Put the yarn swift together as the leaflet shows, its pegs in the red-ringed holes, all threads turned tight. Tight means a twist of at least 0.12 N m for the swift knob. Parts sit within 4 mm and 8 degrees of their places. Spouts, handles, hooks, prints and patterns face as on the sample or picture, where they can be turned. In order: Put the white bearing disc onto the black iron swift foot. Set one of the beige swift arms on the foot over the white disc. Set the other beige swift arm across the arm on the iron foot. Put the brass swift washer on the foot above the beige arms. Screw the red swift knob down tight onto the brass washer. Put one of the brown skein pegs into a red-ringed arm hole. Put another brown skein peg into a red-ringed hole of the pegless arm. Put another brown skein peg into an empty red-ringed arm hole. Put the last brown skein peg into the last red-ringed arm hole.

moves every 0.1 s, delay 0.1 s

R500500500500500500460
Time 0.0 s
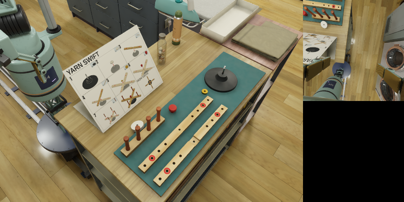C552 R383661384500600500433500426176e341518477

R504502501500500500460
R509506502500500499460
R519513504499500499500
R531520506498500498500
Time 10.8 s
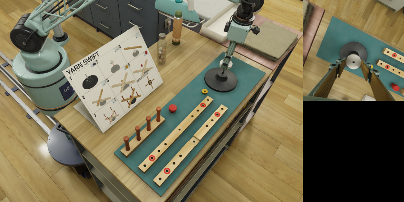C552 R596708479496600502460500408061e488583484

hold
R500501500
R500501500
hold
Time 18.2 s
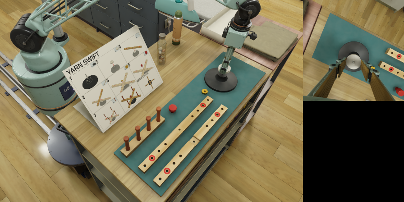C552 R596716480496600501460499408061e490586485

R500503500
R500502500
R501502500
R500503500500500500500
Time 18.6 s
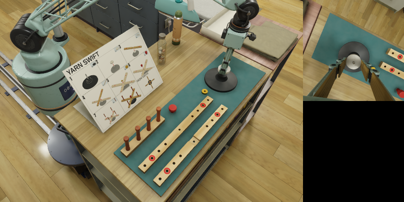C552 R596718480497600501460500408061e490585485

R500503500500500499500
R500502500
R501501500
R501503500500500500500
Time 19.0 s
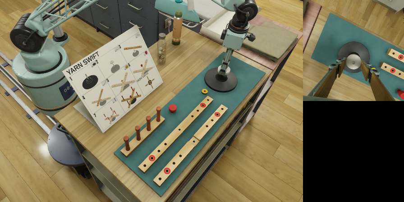C552 R596718480498600501460500408061e490585485

R500504500500500499500
R500502500
R501502500
R501503500500500500500
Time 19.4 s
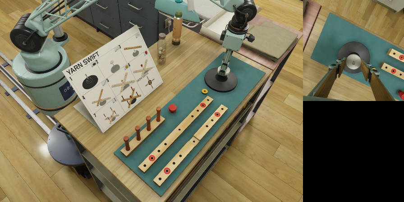C552 R596720480499600501460500408061e490585485

R500503500500500499500
R500502500
R501501500
R501502500
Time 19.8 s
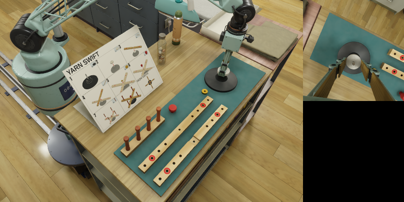C552 R595721480500600501460501408061e489585485

R500504500
R500503500
R500502500
R500502500
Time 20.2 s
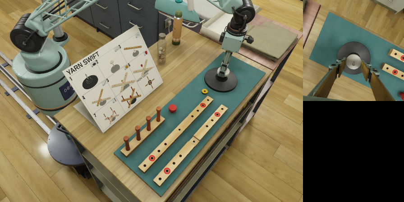C552 R595722480500600501460501408061e490585485

R500503500499500500500
R500503500499500499500
R500502500500500499500
R501502500
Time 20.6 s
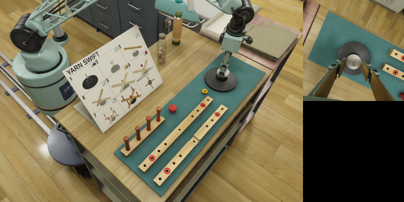C552 R595723480501600500460500408061e490585485

R501502500500500500500
R501503500
R500502500
R501502499
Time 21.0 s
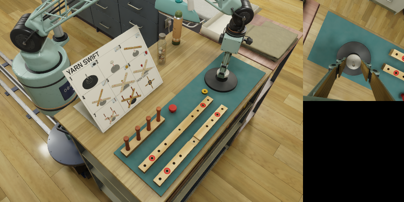C552 R595724480501600500460500408061e490586485

R500503500
R500504500500500499500
hold
R500503499500500500500
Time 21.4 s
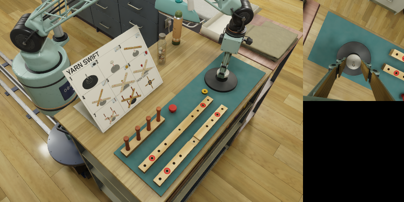C552 R595724480501600500460501408061e490585485

hold
R501503500
hold
R500500500500500500500
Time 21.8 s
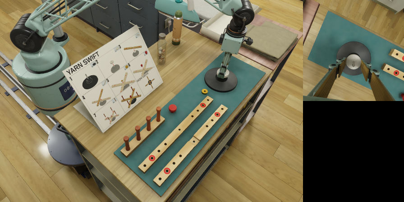C552 R595724479500600501460501408061e490586485

hold
hold
hold
hold
R500500500500500500515
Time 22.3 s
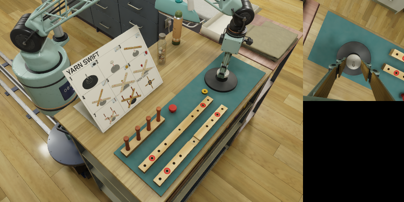C552 R595724479500600501460501408061e490586485

hold
hold
hold
R500499500
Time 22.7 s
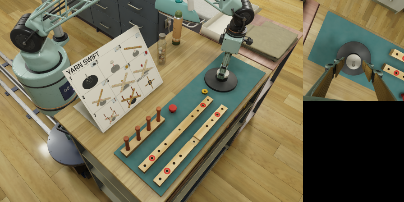C552 R595724479500600501460501408076e490586485

R500494500
R500486500
R499472498500499500500
R497462493500498500477
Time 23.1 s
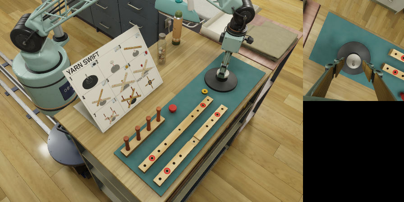C552 R595721479500600501460501408076e489585485

R490461481500494500500
R485470469500489501500
R480485459500485501500
R478499453500483501500
